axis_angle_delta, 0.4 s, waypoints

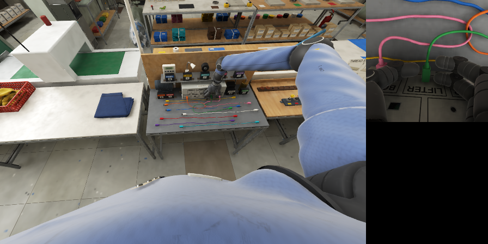R 885 -319 31, 9 0 -100, -2 100 0, 24, tips 0 -24 158, 15 23 160, -15 23 160. Base. Camera 127 -11 878, 52 -3 -85, -6 -100 0

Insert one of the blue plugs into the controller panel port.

position: -2.8 -1.4 3.8; rotation: -0.02 0.00 -1.00 8.8; gripper: 3.3; thumb: 0.0 -0.5 0.0; index: 0.0 0.4 0.0; middle: 0.0 0.4 0.0
